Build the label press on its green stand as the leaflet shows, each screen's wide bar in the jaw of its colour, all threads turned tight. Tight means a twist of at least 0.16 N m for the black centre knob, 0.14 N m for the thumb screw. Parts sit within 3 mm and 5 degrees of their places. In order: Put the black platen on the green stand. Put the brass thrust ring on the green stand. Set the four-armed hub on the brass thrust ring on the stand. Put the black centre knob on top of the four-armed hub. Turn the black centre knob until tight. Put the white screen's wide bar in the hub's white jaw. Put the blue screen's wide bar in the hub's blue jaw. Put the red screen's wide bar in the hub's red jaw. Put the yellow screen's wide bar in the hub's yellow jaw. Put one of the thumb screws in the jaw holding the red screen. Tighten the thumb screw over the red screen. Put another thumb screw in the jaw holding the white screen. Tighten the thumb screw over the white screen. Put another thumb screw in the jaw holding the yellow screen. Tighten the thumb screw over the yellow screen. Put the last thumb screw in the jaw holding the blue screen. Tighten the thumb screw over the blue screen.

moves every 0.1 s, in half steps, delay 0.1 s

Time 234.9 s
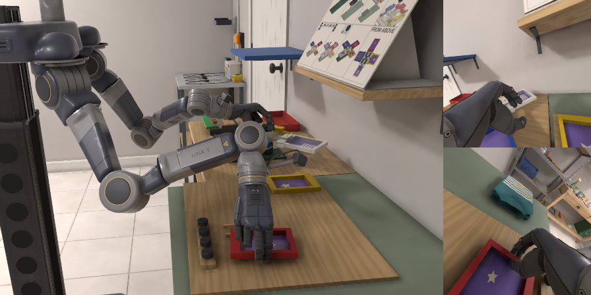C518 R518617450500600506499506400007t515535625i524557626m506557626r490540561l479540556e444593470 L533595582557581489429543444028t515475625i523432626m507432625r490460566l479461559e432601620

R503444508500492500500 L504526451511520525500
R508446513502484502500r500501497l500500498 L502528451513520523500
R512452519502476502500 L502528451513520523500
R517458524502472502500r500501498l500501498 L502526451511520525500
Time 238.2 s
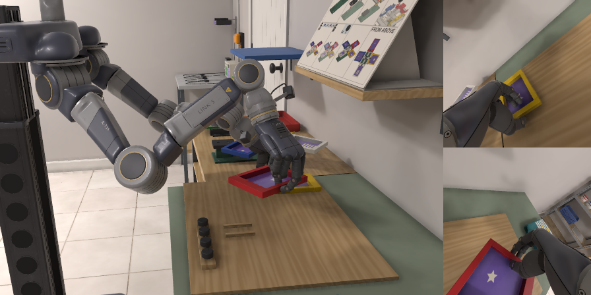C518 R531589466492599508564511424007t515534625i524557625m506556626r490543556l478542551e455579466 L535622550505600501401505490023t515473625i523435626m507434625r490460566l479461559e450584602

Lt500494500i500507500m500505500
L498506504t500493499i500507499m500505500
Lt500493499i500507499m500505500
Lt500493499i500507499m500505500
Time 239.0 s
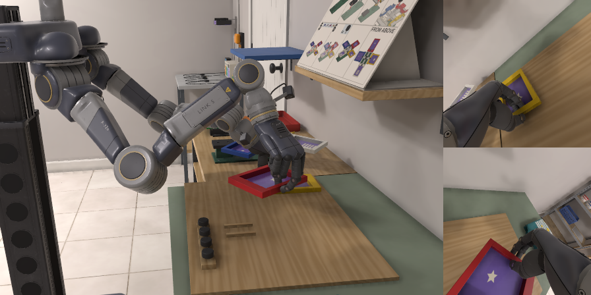C518 R531589466492599508564511424007t515534625i524557625m506556626r490543556l478542551e455579466 L535622550505600501401506490009t515468625i524444626m507444626r490460566l479461559e450584602

R495498525500492500500 L497496504t501483494i498509497m499506496r500500497l501500497
R491498545502486498500 L498482504t501484495
R489498562502478498500 L499466506r500500497l501499497
R487498576502472498500 L497448510r500500497
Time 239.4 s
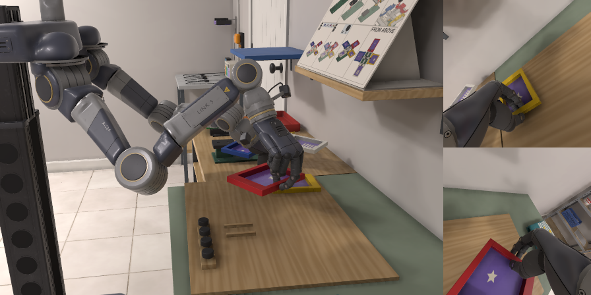C518 R530589472493599508570511430007t515534625i524557625m506556626r490543556l478542551e454582468 L535620550505600501401505490007t514466624i524444626m506443625r490460563l479461557e450584602

R484498587502470498500 L496438517t502486496l500500498
R485498590502468498500e504510516 L494436533498504500500r500499497l500500498
R487498588502468498500e506506515 L490438554498506500500e505496544
R488498582502472498500e506506517 L489440576500508500500r500499497l500499498
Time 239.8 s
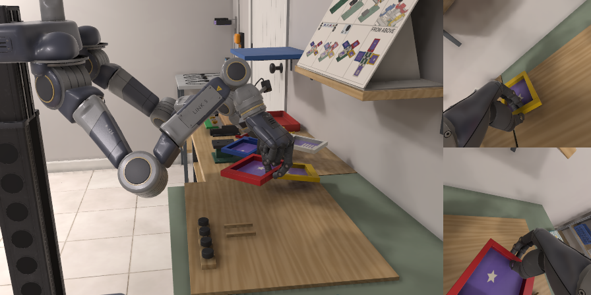C518 R527589490493600507585510448007t515534625i524557625m506556626r490543556l478542551e455584472 L534608555505600500401505491007t514466624i524444626m506443625r490460559l479460554e452582608

R488498570502476500500 L487442588500510500500
R490500550502482500500 L487446594500512500500
R492500531500488500500 L488448596500512500500r500499499l500499499
R496498515 L486454596500512500500
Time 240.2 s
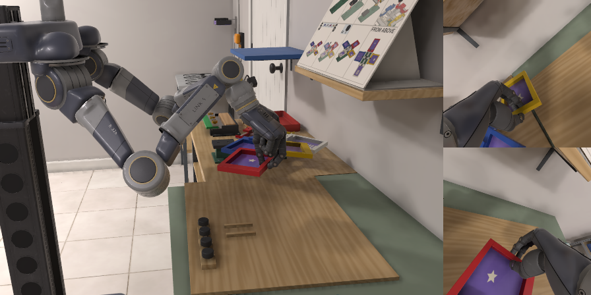C518 R525589504493600506592509462007t515534625i524557625m506556626r490543556l478542551e456585475 L532596574505600500400505499007t514466624i524444626m506443625r490459557l478459552e450584621

L486460596500510500500
L486472596500510500500r500499499
L488482596500510500500e478502555
L486490600500510500500
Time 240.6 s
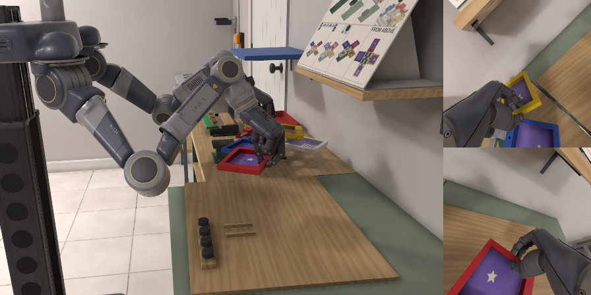C518 R525589505492600506593509464007t515534625i524557625m506556626r490543556l478542551e456585475 L529589595505600499400505507007t514466624i524444626m506443625r490458556l478458551e446585632

L486494602500510500500
L486498602500512500500
L487496604500512500500
L485496607500510500500
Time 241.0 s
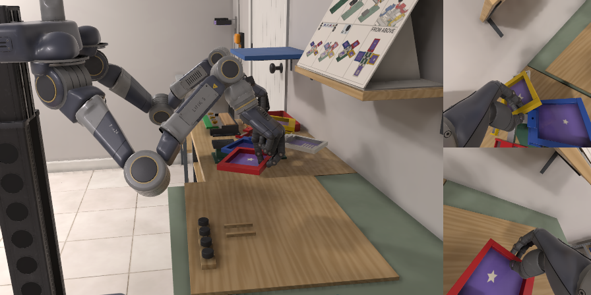C518 R525589505492600506593509463007t515534625i524557625m506556626r490543556l478542551e456585475 L527588617505600499401505515007t514466624i524444626m506443625r490457556l478458551e440586642

L485494605500510500500
L486494596500510500500
L488494584502508500500
L491496560502506500500
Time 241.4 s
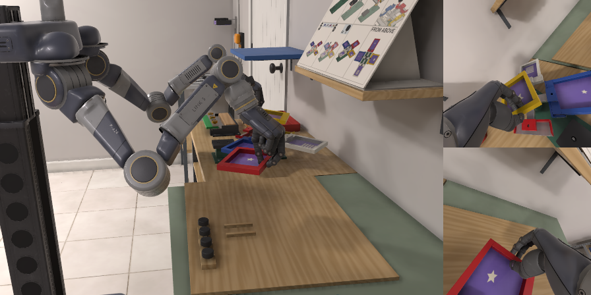C518 R525589505492600506593509463007t515534625i524557625m506556626r490543556l478542551e456585475 L524587639505600499403505523007t514466624i524444626m506443625r490457556l478458551e436584649

L494498537
L496498515
hold
hold
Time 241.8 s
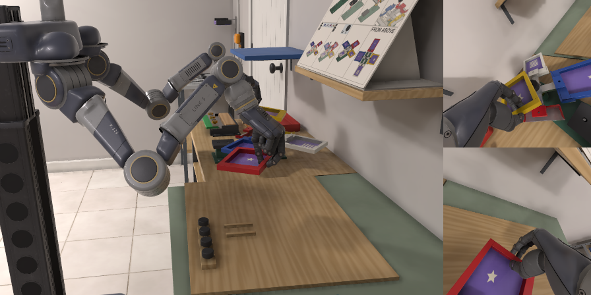C518 R525589505492600506593509463007t515534625i524557625m506556626r490543556l478542551e456585475 L523587646505600499403505525007t514466624i524444626m506443625r490457556l478458551e435583651

hold
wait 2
R498500498 L498498498
L498498496
hold
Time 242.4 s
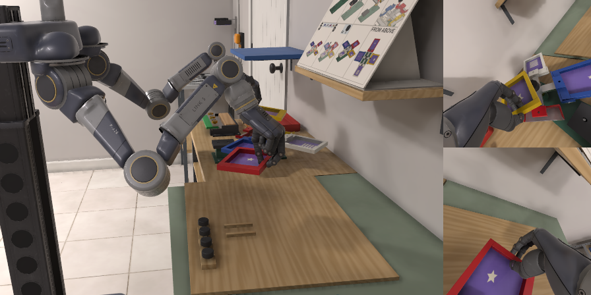C518 R525589505492600506593509463007t515534625i524557625m506556626r490543556l478542551e456585475 L523587646505600499403505525007t514466624i524444626m506443625r490457556l478458551e435583651

hold
L498498500
B500501501
B500505511
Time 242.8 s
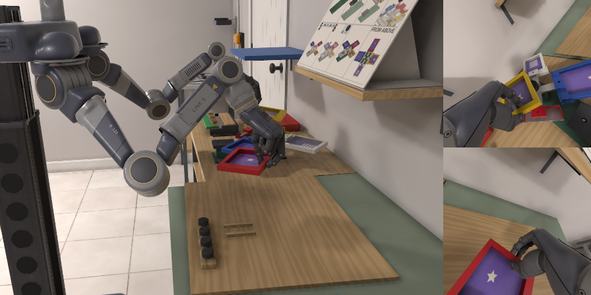C518 R525589505492600506593509463007t515534625i524557625m506556626r490543556l478542551e456585475 L523587646505600499403505524007t514466624i524444626m506443625r490457556l478458551e435583651

B499512528
L497500504498502498500 B497519544
B497523551
B498521546
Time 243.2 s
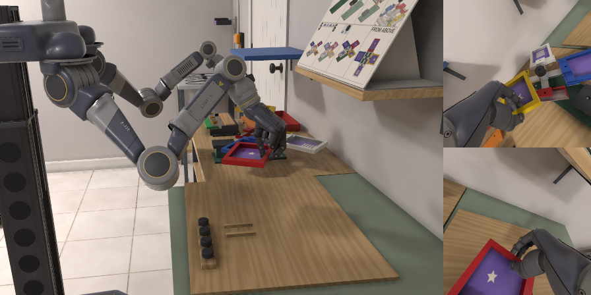C518 R528589529492600505596509474007t515534625i524557625m506556626r490543556l478542551e463585491 L510587669505600499401505514007t514466624i524444626m506443625r490457556l478458551e421584664

B499515532
B500506515
B506504514
B516508529
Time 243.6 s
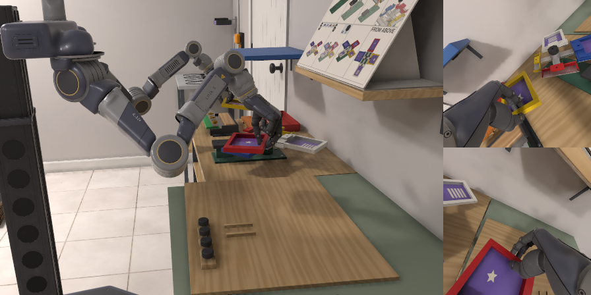C518 R529589544492600504598509481007t515534625i524557625m506556626r490543556l478542551e467585502 L501587682506600499400506507007t514466624i524444626m506443625r490457556l478458551e414584671

Lt503487496i498510496m500508497 B525514545
L500508520498498500500 B528517552
B525516546
B517511531
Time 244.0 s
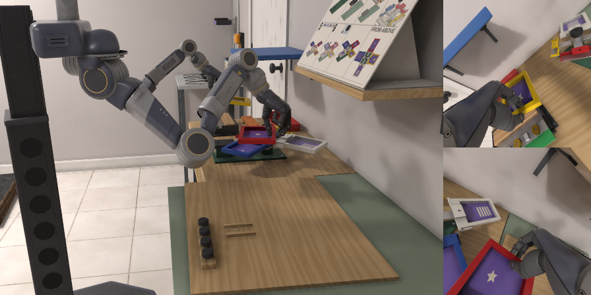C518 R540590578490600502599510495007t515534625i524557625m506556626r490543556l478542551e483585526 L492588711505600500400505492007t515466624i524444626m507443626r490457556l478458551e407583686

R492492485
hold
hold
R500500500502500500500
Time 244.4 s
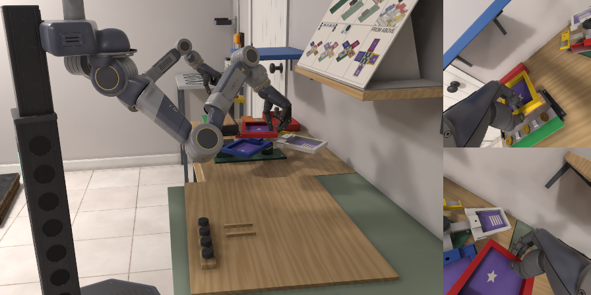C518 R539589579491600503600509497007t515534625i524557625m506556626r490543556l478542551e485585529 L489586712506600501401506491007t515466624i524445626m507443626r490457556l478458551e405584687

hold
hold
hold
hold
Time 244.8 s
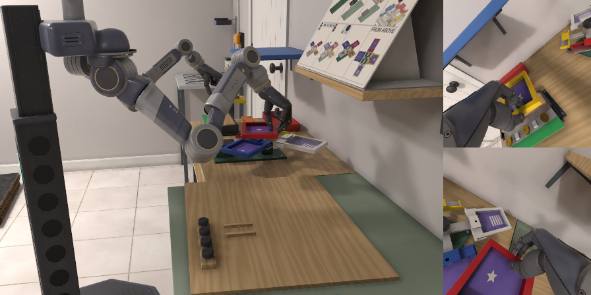C518 R540589581491600503600509497007t515534625i524557625m506556626r490543556l478542551e485585529 L490587713505600500401505491007t515466624i524444626m507443626r490457556l478458551e405584688

hold
Rt502516495m500494497
R498500502
R495500511500496500500
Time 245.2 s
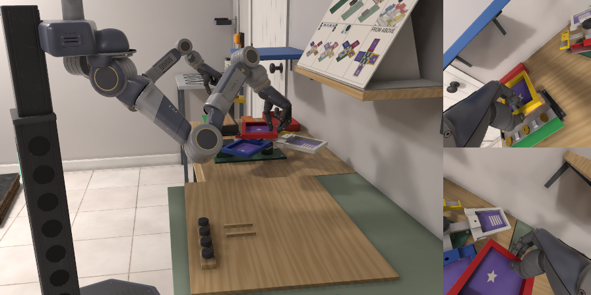C518 R540589581491600504600509497007t516534625i524557625m506557626r490543556l478542551e485585529 L490587713505600500401505490007t515466624i524444626m507443626r490457556l478458551e405584688

R489502524500492500500
R481504545502486500500
R475506563502480498500
R469508580502474498500
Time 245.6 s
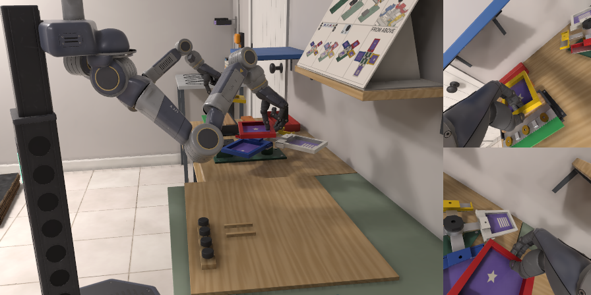C518 R537590590491600503599508507007t516535625i524557625m506557626r490543556l478542551e485586533 L490587713505600501401505491007t515466624i524445626m507443626r490457556l478458551e405584688

R467510591502472498500
R465512595502470500500e507494537
R465510595502470500500e509492537
R465508593502470498500e507492541
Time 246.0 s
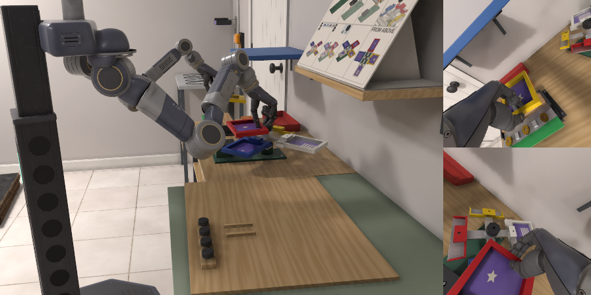C518 R530593610492600502595507529007t516535625i524557625m506557626r490543556l478542551e486585541 L490587713505600500401505491007t515466624i524445626m507443626r490457556l478458551e405584688

R465508593504470498500e503490544
R465506593504472498500e504486546
R465502593502472498500
R465500593502470500500 Li498509497m499508496
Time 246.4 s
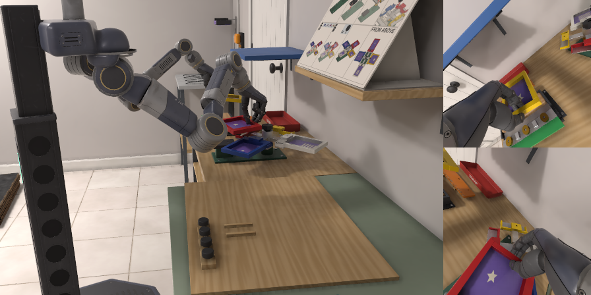C518 R522595631493600502587506549007t516535625i524557625m506557626r490543556l478542551e487582551 L490587713505600501401505490007t515466624i524445626m507443626r490457556l478458551e405584688

R465498593504470500500
R465498593504470498500
R467500591504470498500
R470510582504472498500
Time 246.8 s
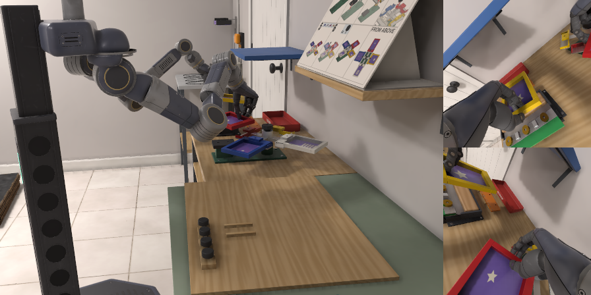C518 R515595652493600502573504568007t516535625i524557625m506557626r490543556l478542551e487578564 L490587713505600500401505490007t515466624i523444626m507443626r490457556l478458551e405584688

R474520570504474498500e494486537
R480530549502476500500
R488534530502480500500
R494532513502486500500
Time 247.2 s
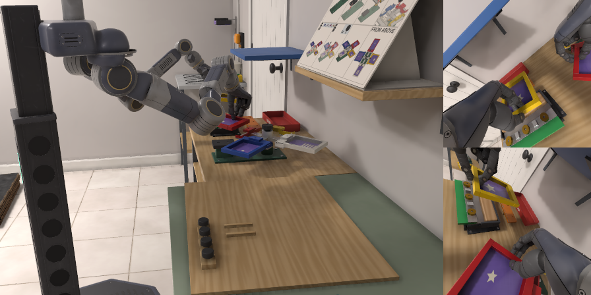C518 R511601664494600501560503580007t516535625i524557625m506557626r490543556l478542551e485577570 L490587713505600500401505490007t515466624i523444626m507443626r490457556l478458551e405584688

R496524502502492500500
R498510498
hold
hold
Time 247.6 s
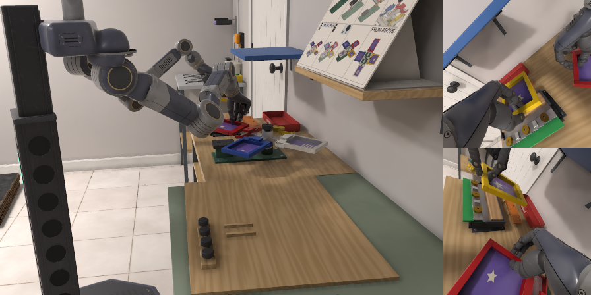C518 R510604665494600502557502582007t516535625i524557625m506557626r490543556l478542551e484578569 L490587713505600500401505491007t515466624i523444626m507443626r490457556l478458551e405584688

hold
hold
R500498496
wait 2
R503498494502500498500
R509500489
R512502484502500498500
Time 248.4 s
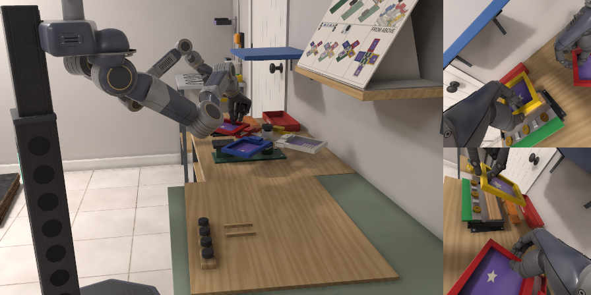C518 R511605664495600503557501582007t516535625i524557625m506557626r490543556l478542551e484579568 L490587713505600500401505491007t515466624i523444626m507443626r490457556l478458551e405584688

R516504482
R512508484
R507510491500502500500
R503510494
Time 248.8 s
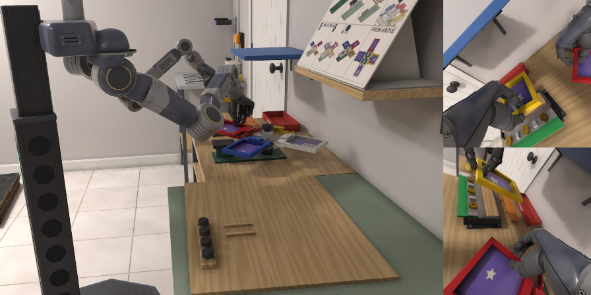C518 R514606662495600503558500582007t516535625i524558625m506557625r490543556l478542551e484580566 L490587713505600500401505491007t515466624i523444626m507443626r490457556l478458551e405584688

R500508496
R500504498
hold
hold
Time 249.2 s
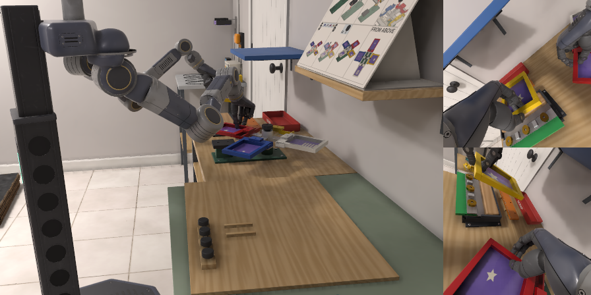C518 R514608662495600503558500582007t516535625i524558626m506557625r490543556l478542551e484581566 L490587713505600500401505491007t515466624i523444626m507443626r490457556l478458551e405584688

Rt500516495
R498498496502498500500
R496500497502494500500
R494500497502490500500 Lt502488496m499509495
R493500495500490500500
